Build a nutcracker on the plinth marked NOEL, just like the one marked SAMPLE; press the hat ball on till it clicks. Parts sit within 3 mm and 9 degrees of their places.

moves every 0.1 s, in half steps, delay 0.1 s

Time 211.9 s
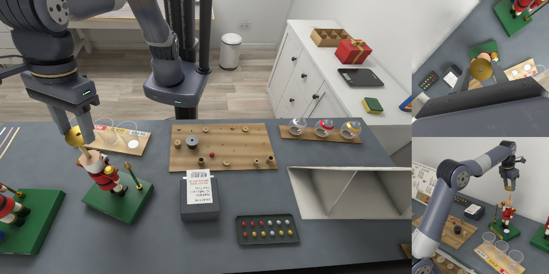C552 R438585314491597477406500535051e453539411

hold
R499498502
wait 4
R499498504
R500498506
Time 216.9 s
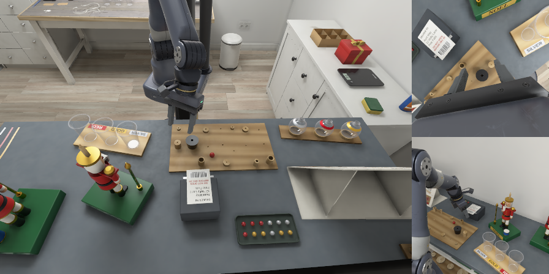C552 R486630359485594470410499544064e468526440

R528562526
R511558515
R500548506
R499534502
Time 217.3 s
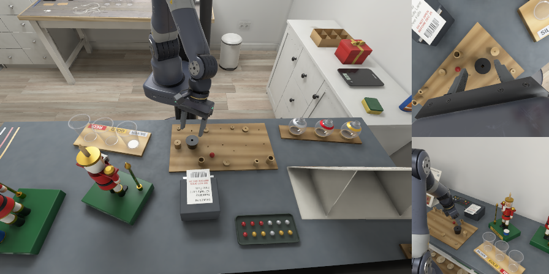C552 R493644365484594470411499545064e474528435

R499524502
R499514502
R497508500
hold
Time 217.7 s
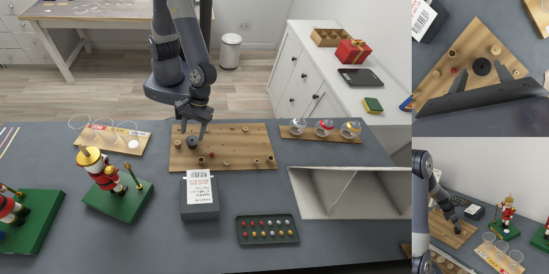C552 R493650365485594470411500545064e476530431

hold
hold
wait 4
R497510500500502500500
R497520500
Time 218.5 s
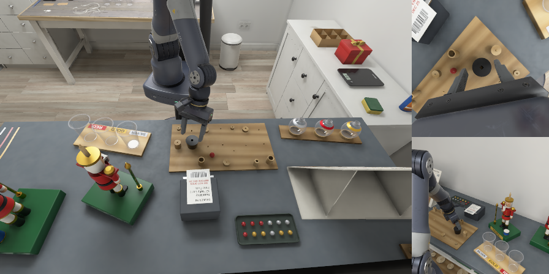C552 R493651365485594470411500545064e476530431

R497530500500502500500
R499536502
R499530502
R499518502
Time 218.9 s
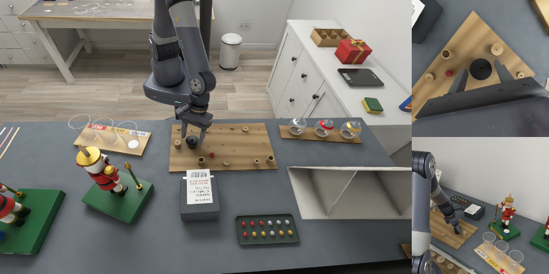C552 R493658365484594470411499546064e479533425

R499506502
hold
hold
R497498500500500500460
R497500500500500500460
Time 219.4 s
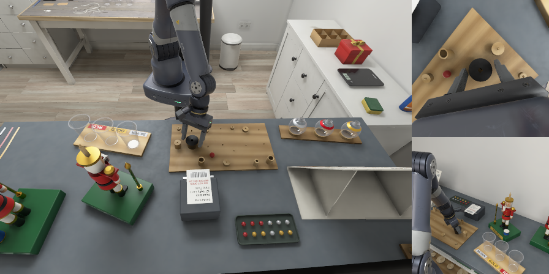C552 R493659365484594470411500546064e480534425

R499500502500500500460
R499498502500500500460
R499498502500500500490
R499498502500500500490
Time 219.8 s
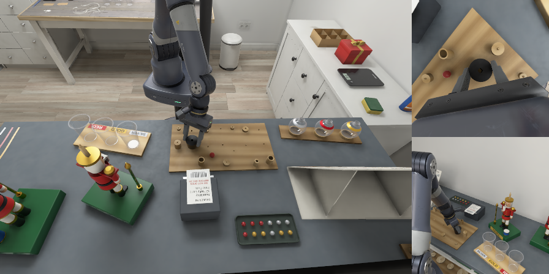C552 R493659365484594470411499546049e480534424

R499492502500500500490
R500480500
R494460498
R485438490500502500500
R473422480500506500500
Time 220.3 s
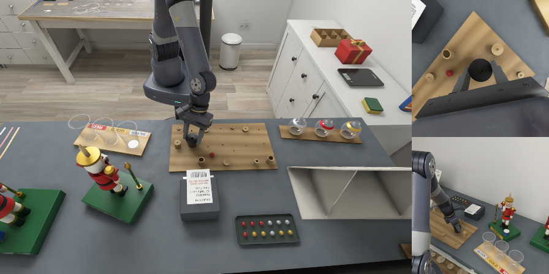C552 R493655365484594470411499546049e478532427

R460418466501510498500
R450420457501510498500
R445422454500510500500
R445422454499512502500
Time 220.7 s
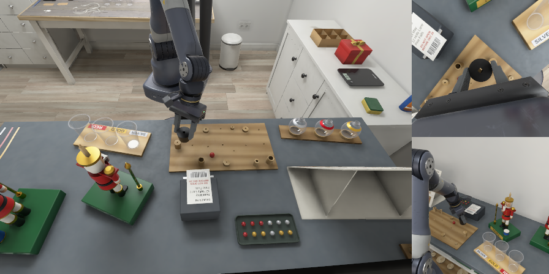C552 R485638358483595472414500551049e470528435

R443422452499512502500
R443424452500512500500
R445426451500512500500
R445426451500512503500
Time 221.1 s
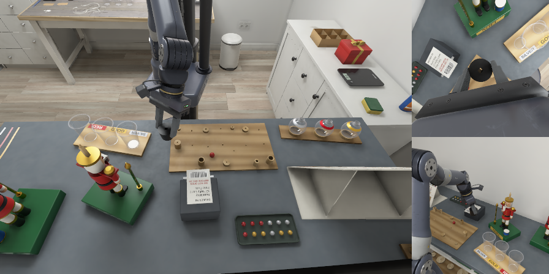C552 R473621347481595473419500558049e466527436

R440424450499512502500
R442426451500512500500
R442426451500512500500
R443426449499512502500
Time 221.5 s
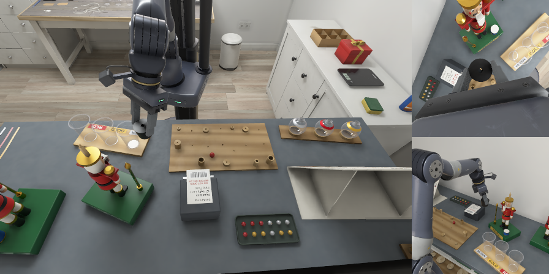C552 R461604336479595476424500565049e463528432

R440426450499512502500
R442428451499512502500
R442430451499512502500
R446436455499512502500
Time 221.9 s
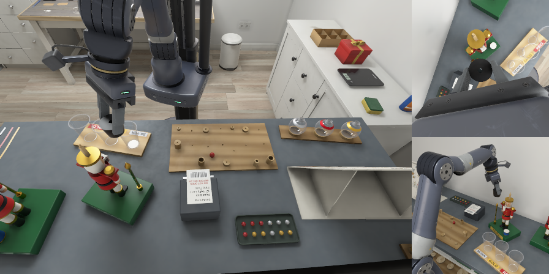C552 R447586324476594478431500573049e459533420

R453446460499510502500
R463464469499508502500
R473488480499506502500
R485504490
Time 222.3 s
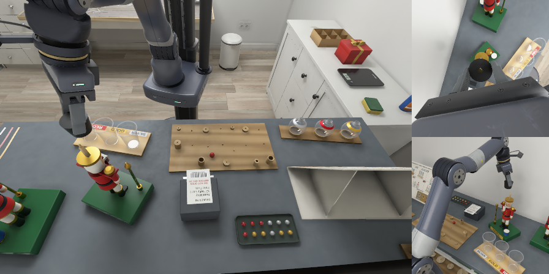C552 R438577315474594479436500577049e456540410

R494512498
R499512502
R499508502
hold
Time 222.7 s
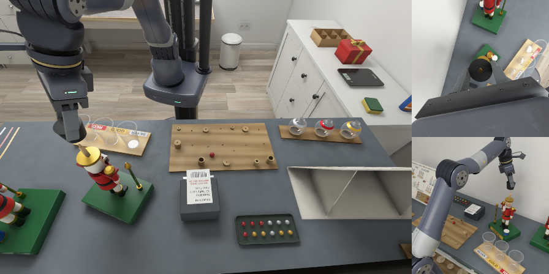C552 R436579314473594479437499578049e456540410

hold
R499498504
hold
hold
hold
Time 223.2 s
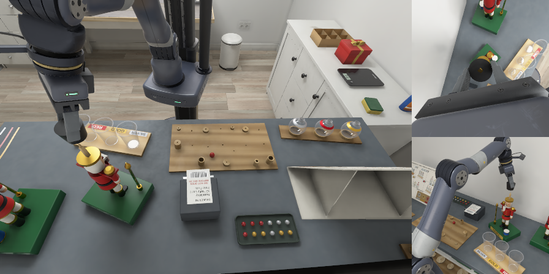C552 R436580314473594479437499578049e456540410

hold
hold
R499498504
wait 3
R496508499
R493516496
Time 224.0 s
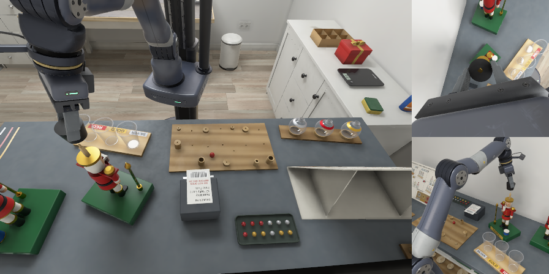C552 R436580314473594479437500578049e456540410

R493522496
R496522499
R499520502
R500518503
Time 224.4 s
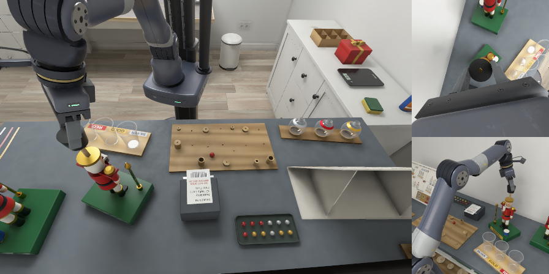C552 R435586313473594479437499578049e456540410

R499520504
R499526504
R499534502
R499538502
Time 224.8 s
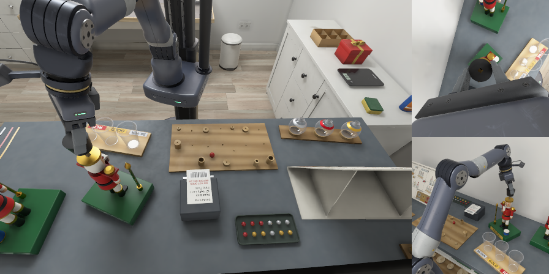C552 R435591313473594479437500578049e456540410

R500532503
R499520504
hold
R499500502
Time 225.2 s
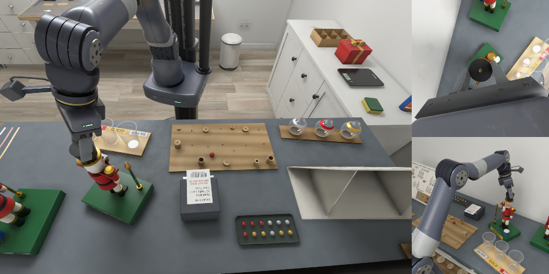C552 R435597313473594479437500578049e456540410

hold
hold
R500500503500500500510
R500500503500500500509
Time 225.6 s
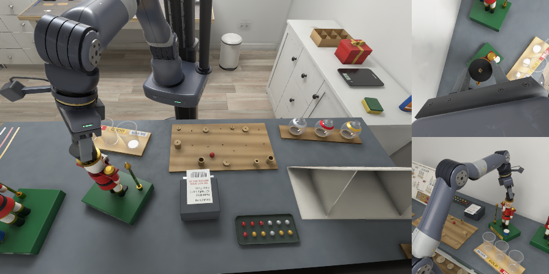C552 R435597313473594479437500578049e456540410

hold
R497498503
R497496503
R499484502
R503472505
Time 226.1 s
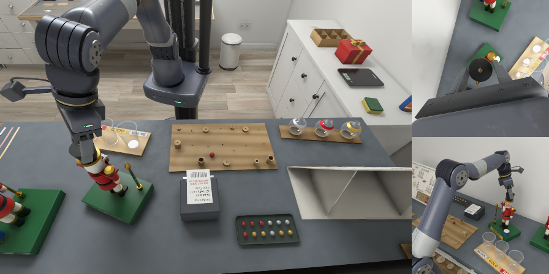C552 R435597313473594479437499578058e456540410

R521468515501496498500
R545472525503492497500
R570496538505486497500
R586522547505482497500
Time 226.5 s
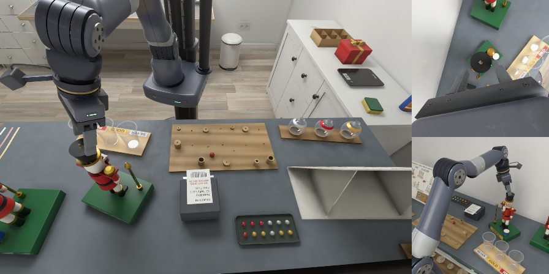C552 R440592316475595479435499576058e457538413

R589536549505482497500
R588542548505482497500
R591546548507482495500
R588544548507482495500
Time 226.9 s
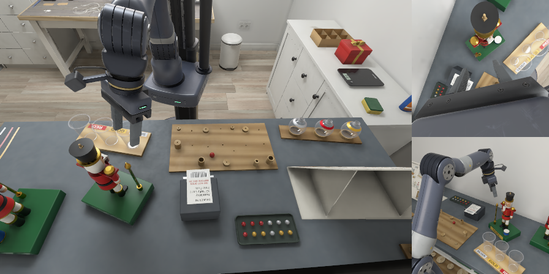C552 R460599326480596480425498566058e463533421

R588546548507482495500
R586548547504484495500
R585548545504484495500
R586548547504482495500
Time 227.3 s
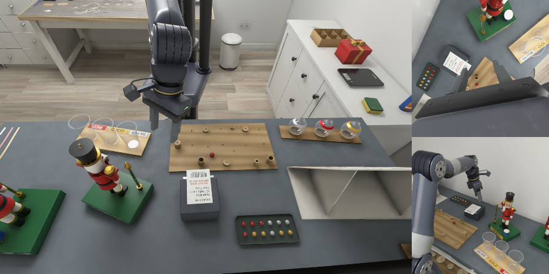C552 R479609336485597482417497556058e468531426

R583550544504482495500
R583552544504482495500
R583558544505482494500
R577562542504484495500
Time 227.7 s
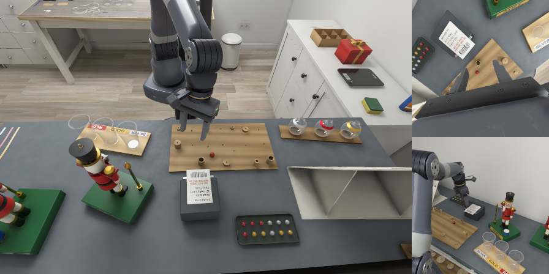C552 R498621345490598483410498544058e474531428

R557574532503488497500
R540586524503492497500
R518584513
R503576505500498497500
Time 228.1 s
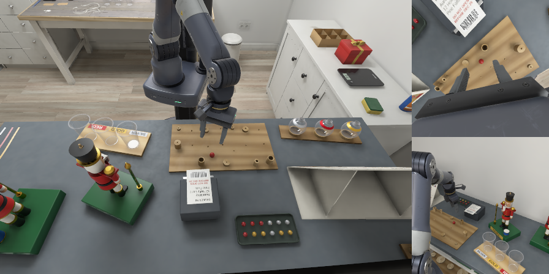C552 R512637352493599485406499535058e481534424

R497562500
R497546500
R499530502
R499520502
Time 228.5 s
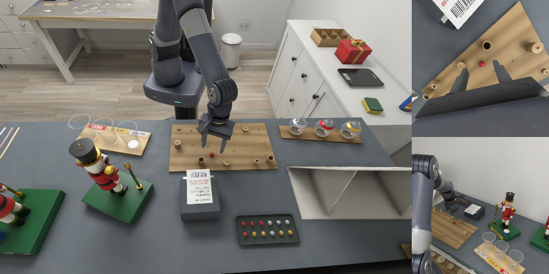C552 R513652353494599485406500534058e484539418

R499510502
R499504502
hold
hold
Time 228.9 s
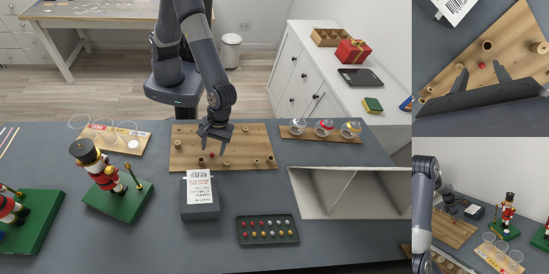C552 R513655353494599484406500534058e485540417

hold
R499506502500500500474
R497512503
R497516503
R499518502
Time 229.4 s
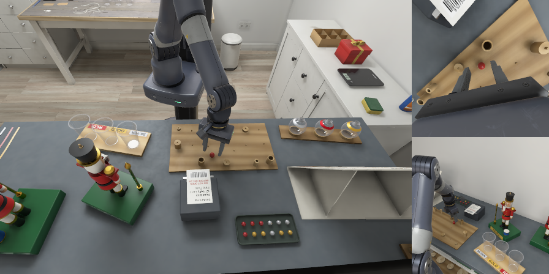C552 R513657353494599485406500534044e486541416

R499524502
R499528502
R499524502
R499516502
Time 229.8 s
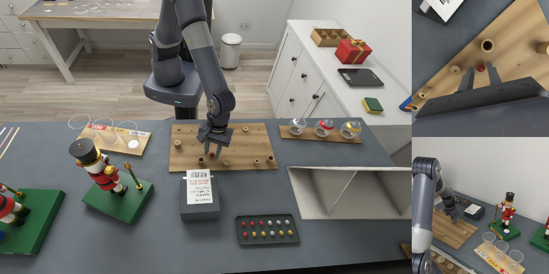C552 R513662353494599485406500534032e487543413

R497508500
hold
R499498502
hold
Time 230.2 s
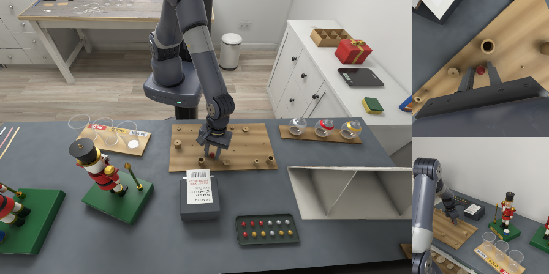C552 R513664353494599485406500535032e488544412

R499498502500500500468
hold
hold
hold
hold
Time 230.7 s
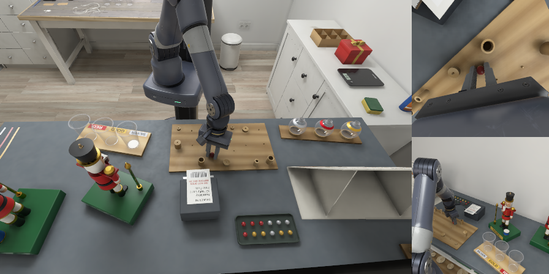C552 R513664353494599485406500534019e488544412

hold
R499496502
R499486502
R499470502
R499442502
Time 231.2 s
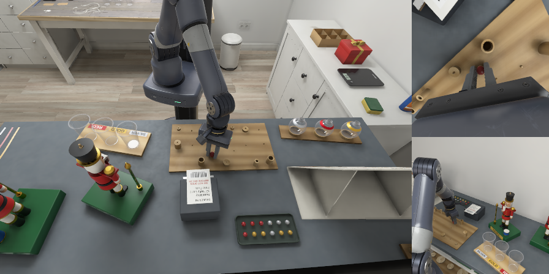C552 R513661353494599484406500534019e487543414

R499418502
R493402499
R484398494
R460410482
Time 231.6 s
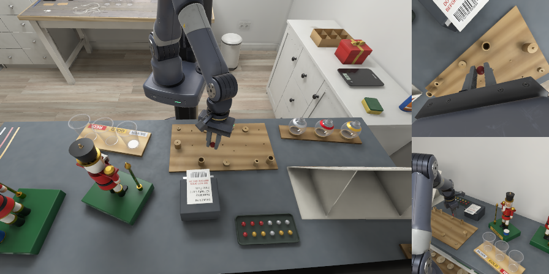C552 R512644352494599484406500534019e483537420

R438422468
R423430461
R419434460
R420440461499502502500
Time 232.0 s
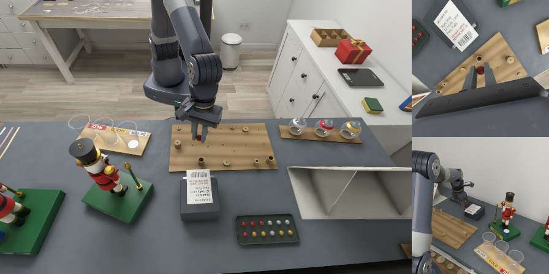C552 R496625344495599485406500534019e473532425

R417440459
R419442460
R417440459
R417442459
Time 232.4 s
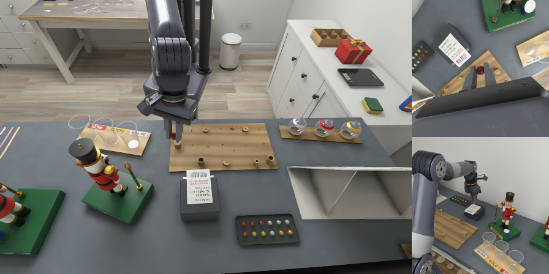C552 R480614336495599484406500535019e468531425

R416442460
R414442459500502500500
R415444457
R419446460
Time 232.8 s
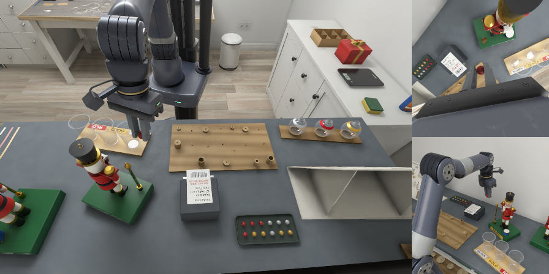C552 R462601327495599485406501535019e462533421

R419446460
R426452464
R436458470
R453468478
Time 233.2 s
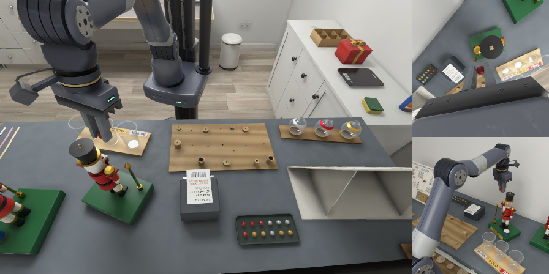C552 R445590318495599485406501535019e455538412

R463476485
R473482488
R482488493
R488492498
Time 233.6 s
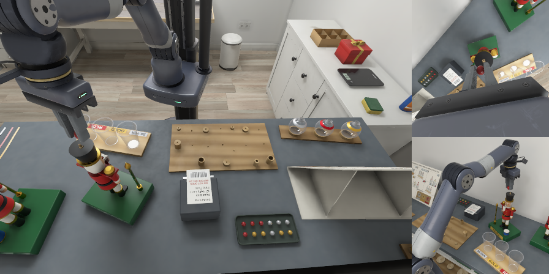C552 R438585314495599484406501535019e451544406

R494494500
hold
hold
hold
R494508500
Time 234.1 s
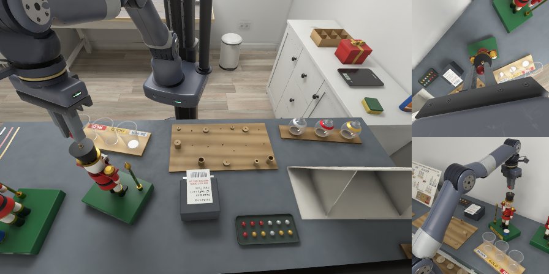C552 R437585314495599484406500535019e451544405

R490518499
R490522499
R496522502
R497522503
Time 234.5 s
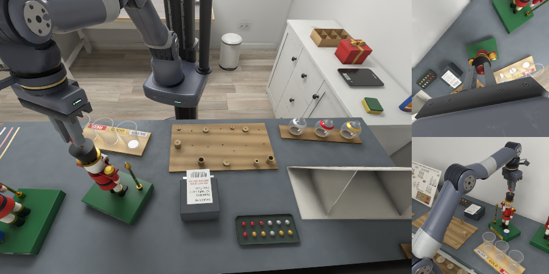C552 R436590313495599485406500535019e450544405

R497522503
R499518504
R500514503
R500514503
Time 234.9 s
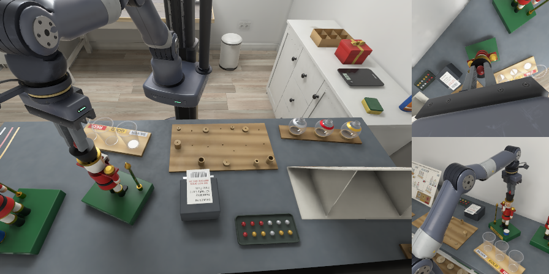C552 R436593313494599484406501535019e450543406

R499512502
R499508502
R499502502
R499496502
